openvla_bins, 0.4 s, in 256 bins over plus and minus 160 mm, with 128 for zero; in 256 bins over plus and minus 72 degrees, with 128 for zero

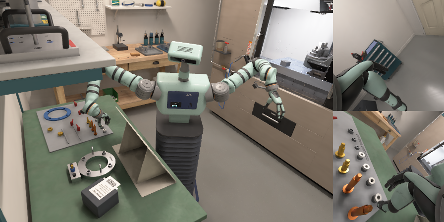R -398 90 1442, -4 86 50, 50 -42 76, 36, tips 13 15 104, 20 64 105, 5 64 105. L 554 9 1191, -5 86 50, -44 -47 77, 81, tips 13 10 103, 18 -89 104, 3 -90 105. Base. Camera 882, 5 -86 -50

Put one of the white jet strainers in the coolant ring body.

127 144 138 127 129 129 94 128 132 128 128 126 128 128 126 128 128 128 128 128 128 128 255 128 128 128 128 128 128 128 128 128 128 128 128
